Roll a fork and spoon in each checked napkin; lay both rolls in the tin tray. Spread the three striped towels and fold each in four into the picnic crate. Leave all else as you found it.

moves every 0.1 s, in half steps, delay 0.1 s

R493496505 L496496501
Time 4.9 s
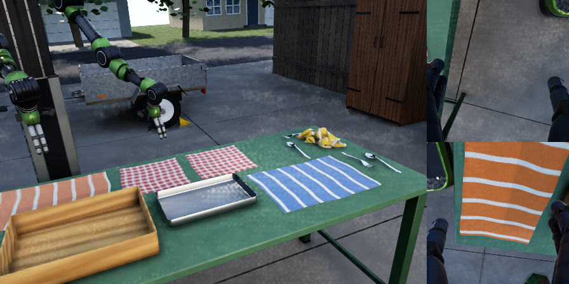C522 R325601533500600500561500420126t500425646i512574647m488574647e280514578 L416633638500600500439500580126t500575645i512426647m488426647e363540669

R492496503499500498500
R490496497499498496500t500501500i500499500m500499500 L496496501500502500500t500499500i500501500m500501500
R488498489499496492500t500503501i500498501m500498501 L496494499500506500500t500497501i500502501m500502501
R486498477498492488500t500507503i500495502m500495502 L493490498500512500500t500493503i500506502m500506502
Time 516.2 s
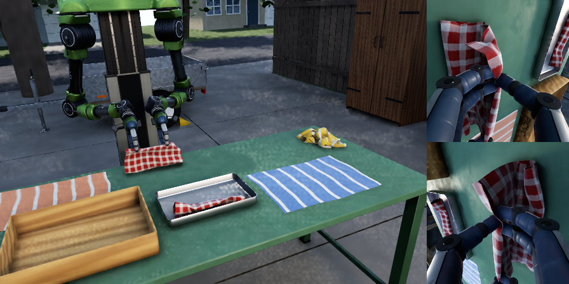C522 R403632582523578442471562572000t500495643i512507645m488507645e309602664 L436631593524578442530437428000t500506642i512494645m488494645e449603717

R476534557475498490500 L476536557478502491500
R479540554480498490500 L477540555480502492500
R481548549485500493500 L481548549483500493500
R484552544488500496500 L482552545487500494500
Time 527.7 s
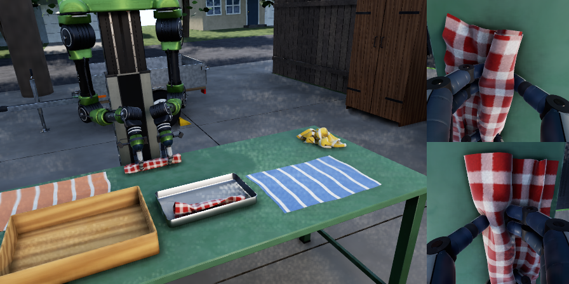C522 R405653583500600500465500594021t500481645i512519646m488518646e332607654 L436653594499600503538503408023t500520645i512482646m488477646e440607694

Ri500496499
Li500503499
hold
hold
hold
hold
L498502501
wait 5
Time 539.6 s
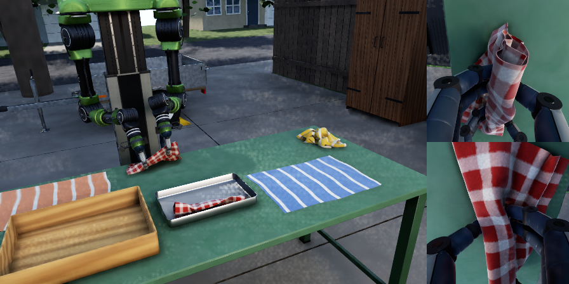C522 R411653583515599508465498594020t500483644i512519646m488520646e333607654 L436643594499600503538503407000t500507643i512492645m488490646e439607692

Rt500502500i500498500m500497499
hold
Ri500499500
Rt500502500
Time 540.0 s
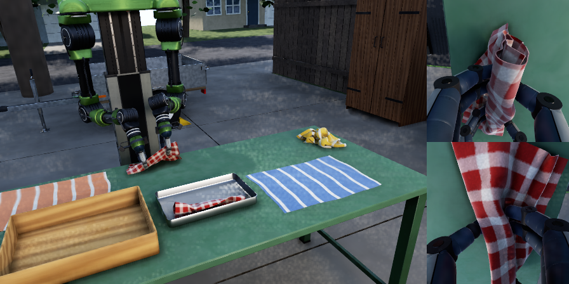C522 R411653583515598508465498594018t500484644i512517646m488519646e333607654 L436643594499600503538503407000t500507643i512492645m488490646e439607692

hold
hold
Rm500497500
hold
Ri500498500
Rm500496499
Rt500502500
hold
Rm500496499
Rt500503499
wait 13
R498498501
R498496501
R498492501
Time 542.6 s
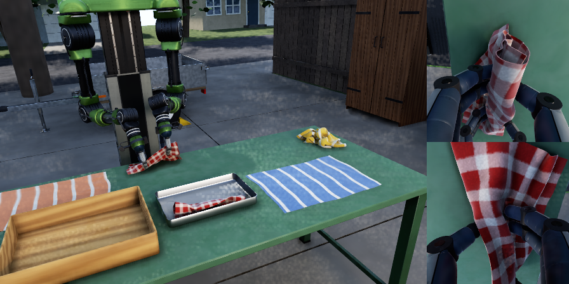C522 R411653583515598508465498594017t500484644i512517646m488519646e333607654 L436643594499600503538503407000t500507643i512492645m488490646e439607692

R500490500i500498499
R500486500t500503499i500497499m500495499
R498484501t500504499i500497499m500495499
R498484501t500502500i500499500m500497499
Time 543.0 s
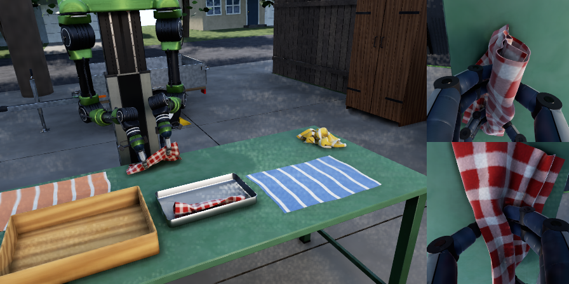C522 R410651583515598508465498594014t500486644i512515645m488517646e333607654 L436643594499600503538503407000t500507643i512492644m488490646e439607692

R498484501499500503500t500500501m500499500
R498484501499500504500t500500501m500499500
R498482501498500505500
R497480503498500505500i500499501 Lm500504499
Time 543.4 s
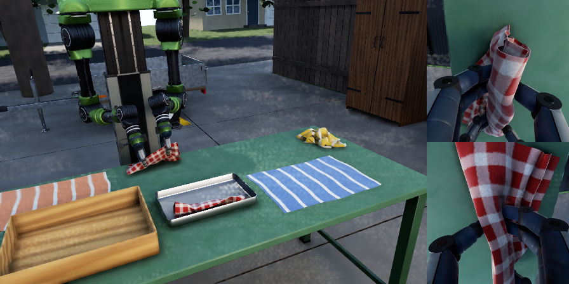C522 R410649583514599508465498594011t500487644i512514645m488515646e334607653 L436643594499600503538503407000t500507643i512492644m488490645e439607692

R497480503498500505500t500502499m500499500
R496480501498500507500m500499500
R498482501498500505500i500498500m500498500
R498486501498500505500
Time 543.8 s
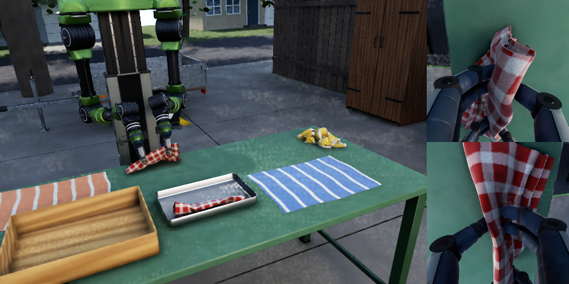C522 R410646583511599507465498594009t500488644i512513646m488514646e334607653 L436643594499600503538503407000t500507643i512492644m488490646e439607692

Rt500501500
hold
hold
R499498503t500501500m500499500
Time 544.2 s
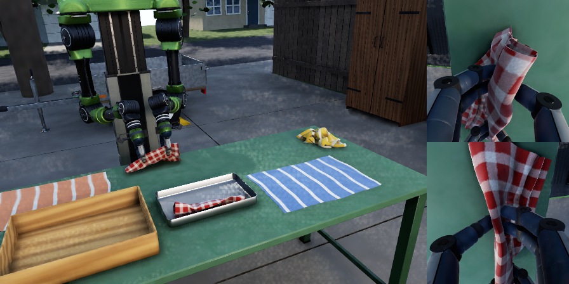C522 R409644583509599506465498594006t500489644i512512646m488512646e335607652 L436643594499600503538503407000t500507643i512492644m488490646e439607692

hold
Ri500499500
R499490503t500502500 L501490502
R498474501 L501474502
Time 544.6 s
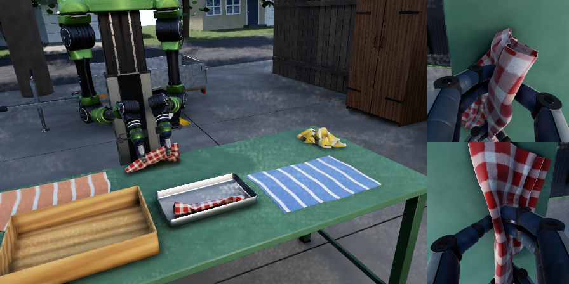C522 R409644583509599506465498594006t500489644i512512646m488512646e335607652 L436643594499600503538503407000t500507643i512492644m488490646e439607692

R500458500m500499500 L500460500
R500448500i500499500 L500452500i500503499
R500446500m500498500 L499450498
R500446500t500502500i500499500 L499448498
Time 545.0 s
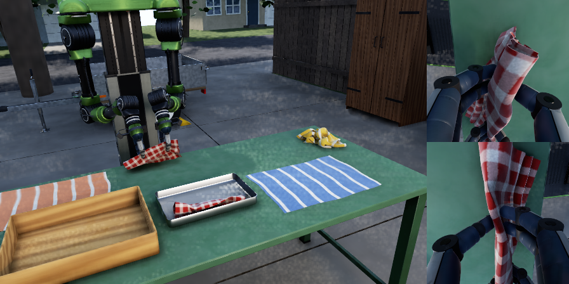C522 R409638583509599506465498594004t500490644i512511646m488511646e336607651 L436637594499600502538502407000t500507643i512492644m488490646e439607691

R501446497 L501448497
R502446495i500499500 L502446495m500504498
R502456493t500502499i500498499m500498499 L502456495
R502472495 L501472496
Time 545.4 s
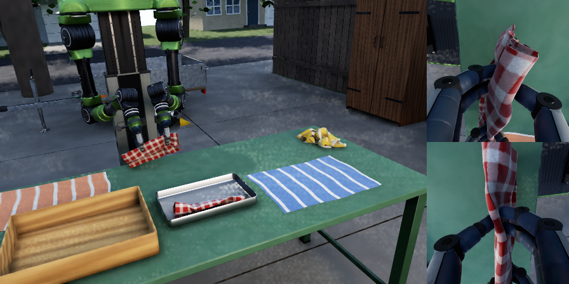C522 R410629582509599505465498594002t500491644i512510646m488510646e339607649 L436628593499600502538502407000t500507643i512493645m488491646e439607687

hold
Ri500499500m500498500
Lm500504499
hold
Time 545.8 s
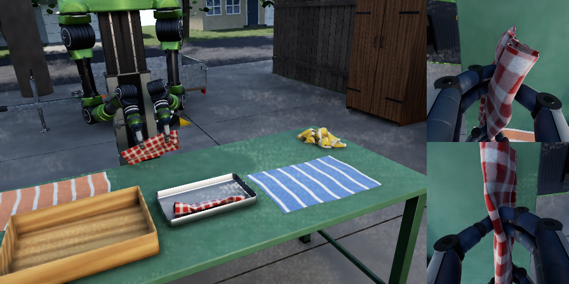C522 R410627581509599506465498594001t500492644i512509645m488510646e340607647 L436626592499600502538503407000t500507643i512493645m488491645e439607685

hold
hold
L501498502t500497499
hold
hold
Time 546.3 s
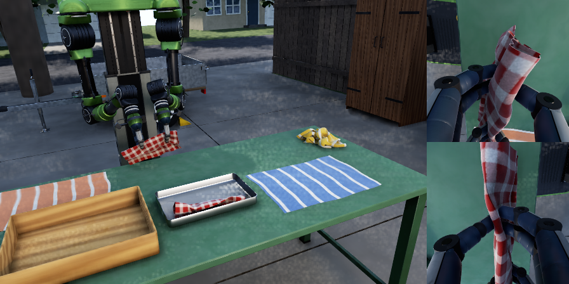C522 R410627581509599506465498594000t500492644i512509646m488509646e340607647 L436626593499600503538503407000t500506643i512493645m488491646e439607685

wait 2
B501501500
B503502500
B505502500
B506503500
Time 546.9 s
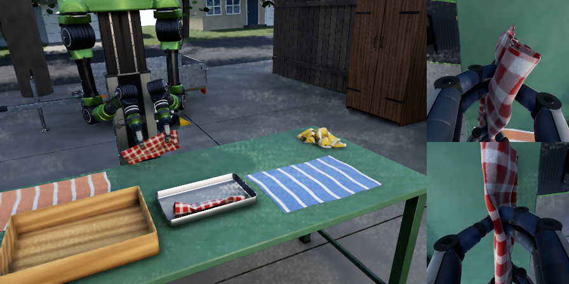C522 R410627581509599506465498594000t500492644i512509646m488509646e341607647 L437626592499600502538503407000t500506643i512493645m488491646e439607685

B506504500
B507505500
B508505501
B509505501
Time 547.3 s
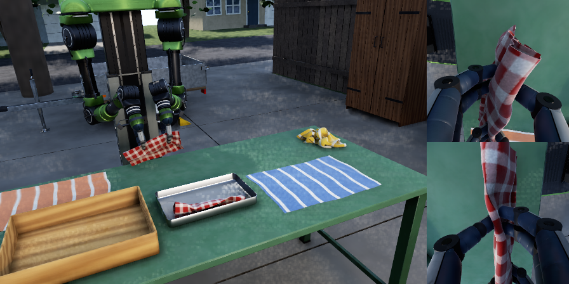C522 R413627579509599506465498594000t500492644i512509646m488509646e343607645 L439626590499600503538503407000t500506643i512493645m488491646e441607683

B509505500
B510505500
B510505500
B509505500
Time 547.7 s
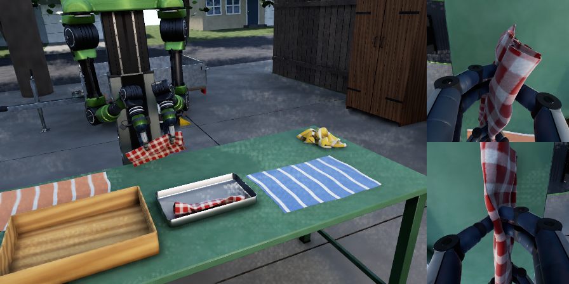C522 R416627577509599506465498594000t500492644i512509646m488509646e347607642 L443626588499600503538503408000t500506643i512493645m488491646e445607680

B508505500
B507505500
B507504500
B506503500
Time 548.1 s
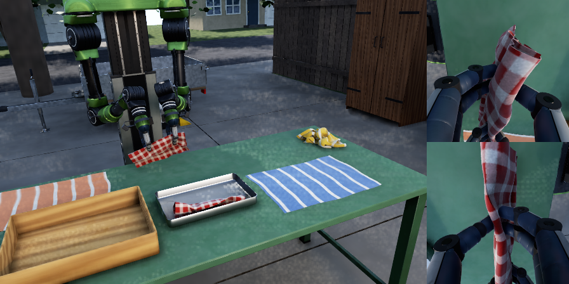C522 R420627574509599506465498594000t500492644i512509646m488509646e350607640 L446626585499600503538503408000t500506643i512493645m488491646e448607678

B504502501
B503502501
hold
hold
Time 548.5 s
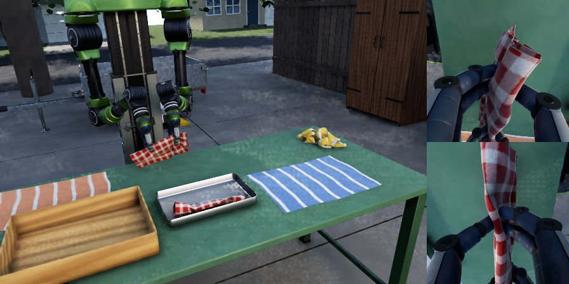C522 R422627573509599506465498594000t500492644i512509646m488509646e352607638 L448626584499600503538503408000t500506643i512493645m488491646e450607677

B501501500
B503502500
B504502500
B505503500
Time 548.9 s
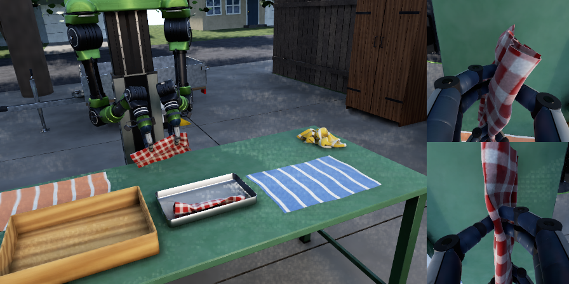C522 R422627573509599506465498594000t500492644i512509646m488509646e352607638 L449626584499600502538503408000t500506643i512493645m488491646e451607676

B507504500
B508504500
B509504500
B509505500
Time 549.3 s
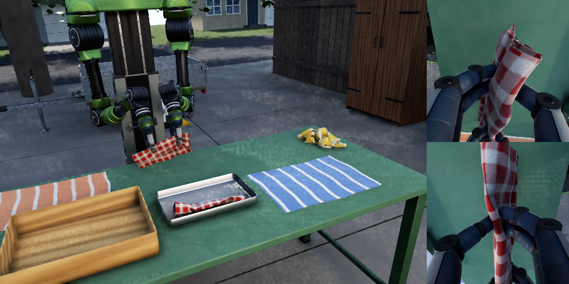C522 R425627570509599506465498594000t500492644i512509646m488509646e355607636 L451626582499600502538503408000t500506643i512493645m488491646e453607674

B509506500
B509506500
B509505500
B509505501
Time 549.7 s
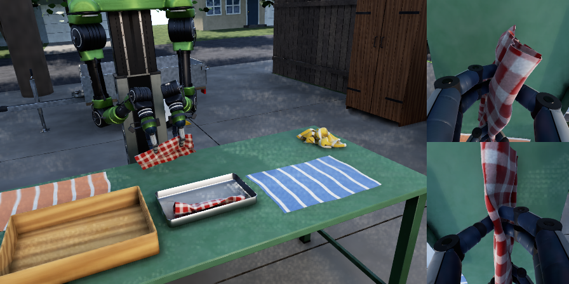C522 R428627568509599506465498594000t500492644i512509646m488509646e358607633 L455626579499600503538503408000t500506643i512493645m488491646e456607672

B508505501
B507504500
B506503500
B505503500
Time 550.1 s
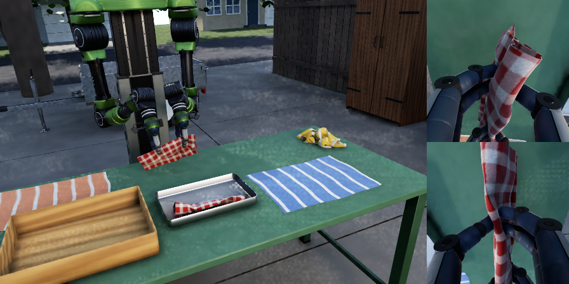C522 R431627565509599506465498594000t500492644i512509646m488509646e361607631 L458626577499600503538503408000t500506643i512493645m488491646e459607669

B504502500
hold
hold
B501501500
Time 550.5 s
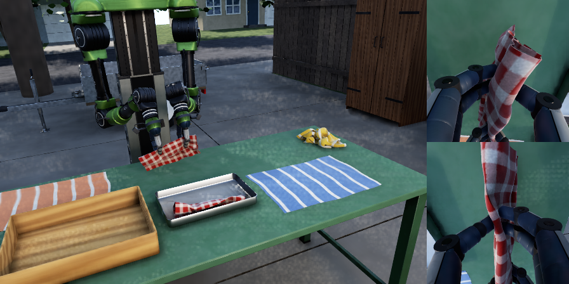C522 R433627564509599506465498594000t500492644i512509646m488509646e363607630 L459626575499600503538503408000t500506643i512493645m488491646e461607668

B502502500
B504503500
B505503500
B507503500
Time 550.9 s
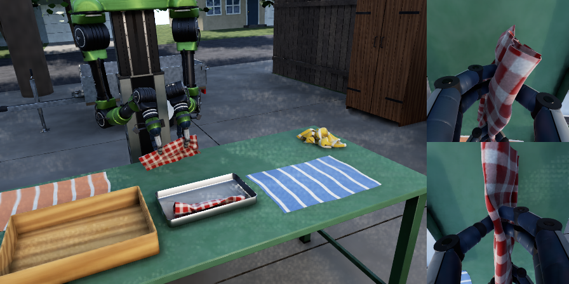C522 R433627564509599506465498594000t500492644i512509646m488509646e364607629 L460626575499600502538503408000t500506643i512493645m488491646e462607667

B507504501
B508505501
B509505500
B509505500
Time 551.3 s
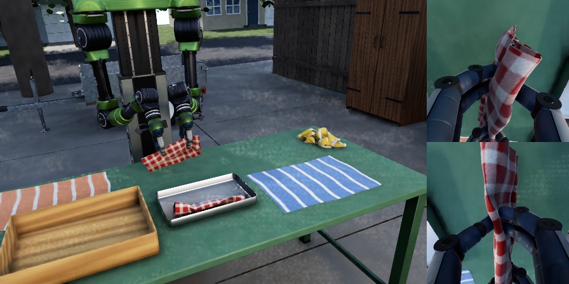C522 R436627562509599506465498593000t500492644i512509646m488509646e366607627 L463626573499600503538503408000t500506643i512493645m488491646e464607666

B509505500
B509506500
B509505500
B508505501
